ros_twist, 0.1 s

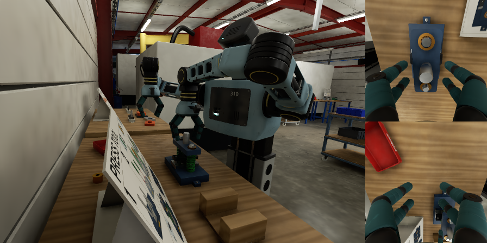R 320 -282 1077, 0 0 -100, -95 31 0, 49, tips 19 -32 131, 19 32 131, -19 32 131, -19 -32 131. L 296 -45 1027, 0 0 -100, 95 -31 0, 66, tips 19 41 131, 19 -41 131, -19 -41 131, -19 41 131. Base. Camera 758 480 1220, -63 -75 -19, -77 63 5

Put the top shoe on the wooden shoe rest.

right_twist: {linear: {x: 0.000, y: 0.000, z: 0.000}, angular: {x: 0.00, y: 0.00, z: 0.00}}
right_gripper: {position: 0.049}
right_thumb: {thumb_x: 0.000, thumb_y: 0.000, thumb_z: 0.000}
right_index: {index_x: 0.000, index_y: 0.000, index_z: 0.000}
right_middle: {middle_x: 0.000, middle_y: 0.000, middle_z: 0.000}
right_ring: {ring_x: 0.000, ring_y: 0.000, ring_z: 0.000}
left_twist: {linear: {x: -0.001, y: -0.001, z: -0.063}, angular: {x: 0.00, y: 0.00, z: 0.00}}
left_gripper: {position: 0.070}
left_thumb: {thumb_x: 0.000, thumb_y: 0.000, thumb_z: 0.000}
left_index: {index_x: 0.000, index_y: 0.000, index_z: 0.000}
left_middle: {middle_x: 0.000, middle_y: 0.000, middle_z: 0.000}
left_ring: {ring_x: 0.000, ring_y: 0.000, ring_z: 0.000}
cmd_vel: {linear: {x: 0.000, y: 0.000}, angular: {z: 0.00}}
